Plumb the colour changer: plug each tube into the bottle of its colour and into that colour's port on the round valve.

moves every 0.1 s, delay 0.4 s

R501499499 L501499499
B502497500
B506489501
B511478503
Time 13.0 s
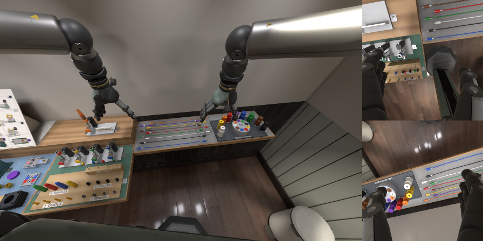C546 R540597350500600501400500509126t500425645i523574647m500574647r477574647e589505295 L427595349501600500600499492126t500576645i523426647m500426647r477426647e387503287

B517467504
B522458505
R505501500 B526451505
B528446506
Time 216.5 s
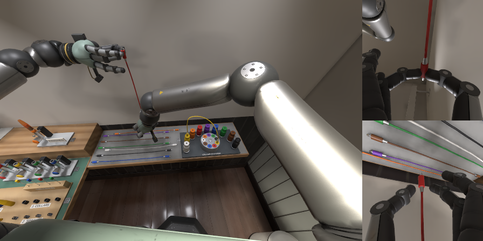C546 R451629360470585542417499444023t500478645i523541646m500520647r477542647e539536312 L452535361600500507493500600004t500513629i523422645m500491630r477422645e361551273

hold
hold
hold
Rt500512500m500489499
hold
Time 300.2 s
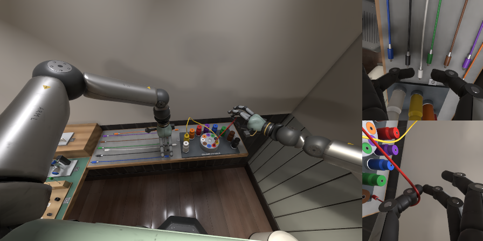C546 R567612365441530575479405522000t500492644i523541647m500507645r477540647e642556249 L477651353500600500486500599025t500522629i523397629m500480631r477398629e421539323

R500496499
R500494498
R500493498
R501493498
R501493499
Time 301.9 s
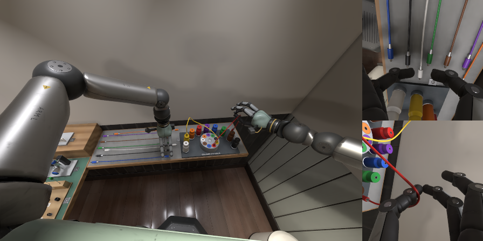C546 R569605363441530575479405522000t500491644i523541647m500507645r477540647e643555245 L477651353500600500486500599025t500522629i523397629m500480631r477398629e421539323

R500493498
R500493498
R501493498500499500500
R501493498
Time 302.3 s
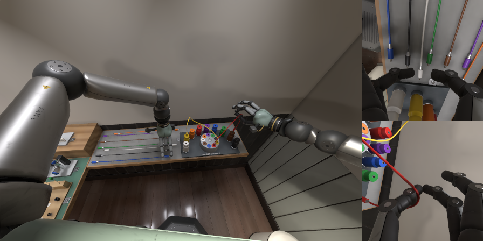C546 R569603363441530575479405522000t500491644i523541647m500507645r477540647e643554243 L477651353500600500486500599025t500522629i523397629m500480631r477398629e421539323

R500493499
R500493498
R501493498
R501493498
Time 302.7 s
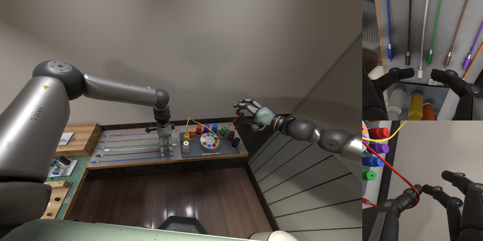C546 R570601363440530574479405521000t500491644i523541647m500507645r477540647e643554242 L477651353500600500486500599025t500522629i523397629m500480631r477398629e421539323

hold
hold
hold
hold
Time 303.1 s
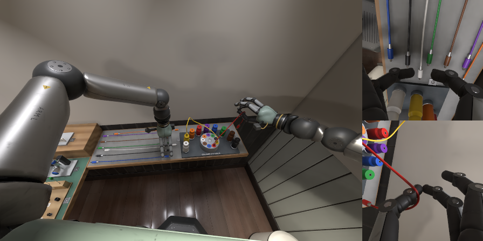C546 R571598362440530574479405521000t500491644i523541647m500507645r477540647e643554241 L477651353500600500486500599025t500522629i523397629m500480631r477398629e421539323

hold
hold
hold
hold
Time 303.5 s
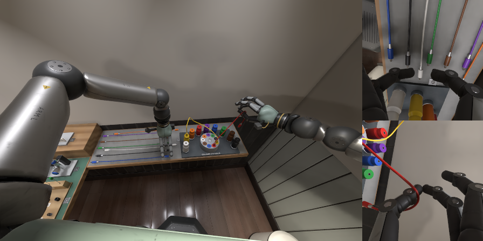C546 R571597362440530574479405521000t500491644i523541647m500507645r477540647e643553240 L477651353500600500486500599025t500522629i523397629m500480631r477398629e421539323

hold
hold
R499500487499501499500
R500501475499502498500
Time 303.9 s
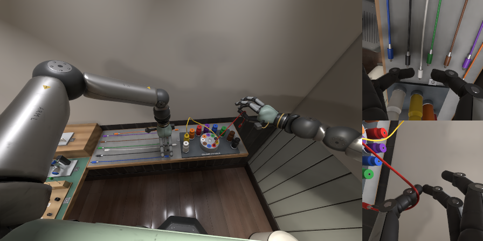C546 R571597362440530574479405521000t500491644i523541647m500507645r477540647e643553240 L477651353500600500486500599025t500522629i523397629m500480631r477398629e421539323

R502502466499502498500
R502505460498502499500
R500508460497503498500
R498512464497503497500e497505469
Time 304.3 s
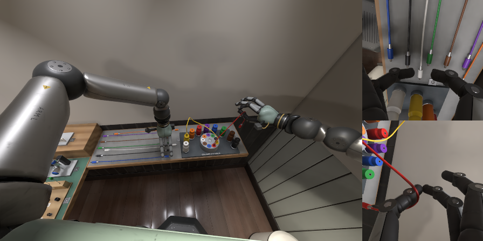C546 R571598360441531574478405522000t500491644i523541647m500507645r477540647e644554238 L477652353500600499486501599025t500522629i523397629m500480631r477398629e421539322

R497516467497502497500e496508473
R496519470497502497500e497505478
R495521471496502497500e497501483
R495523473495502497500e497501488
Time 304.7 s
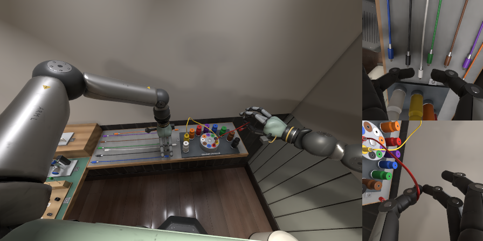C546 R572600345445534576477406526000t500492644i523541647m500507645r477540647e644555223 L477651354500600500486500599025t500522629i523397629m500480631r477398629e421539323

R494524476496501497500
R494524480496501497500
R494525483496501497500
R494526487496501497500
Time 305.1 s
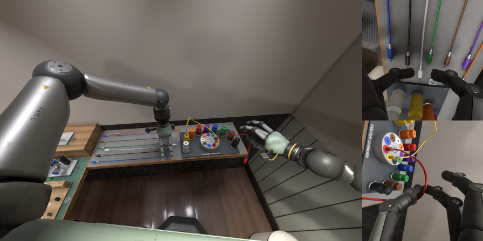C546 R571608333449540576474408530000t500492644i523541647m500507645r477540647e642557212 L477651354500600500486500599025t500522629i523397629m500480631r477398629e421539323

R493526491496501497500
R493526494496501497500e505497525
R493525496497501497500e504498527
R492525496497501497500
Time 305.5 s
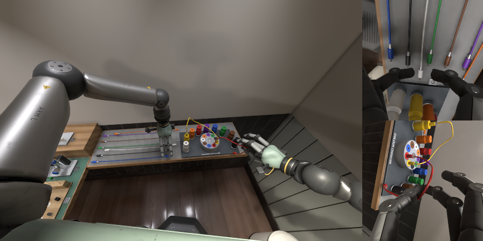C546 R569620323453547574470412537000t500492644i523541647m500507645r477540647e642557210 L477651354500600500486500599025t500522629i523397629m500480631r477398629e421539323

R493524497497501497500
R493525497497501497500
R493525497497501497500
R493524497496500498500
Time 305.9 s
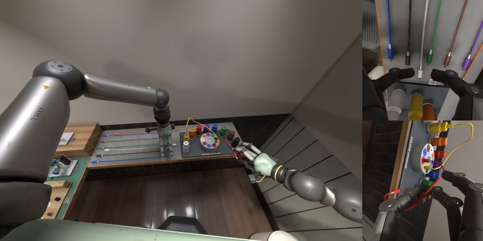C546 R567632320456553572467416542000t500492644i523541647m500507645r477540647e643556218 L477652354500600500486500599025t500522629i523397629m500480631r477398629e421539323

R493525497496500497500e498511522
R493524498497501497500e497515520
R493523497497501498500
R494518498498501498500
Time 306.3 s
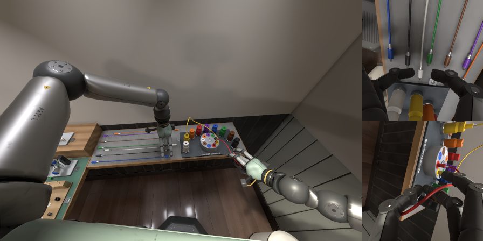C546 R564644319459558570464419547000t500492644i523541647m500507645r477540647e644559229 L477652354500600500486500599025t500522629i523397629m500480631r477398629e421539323

R497510499
hold
hold
hold
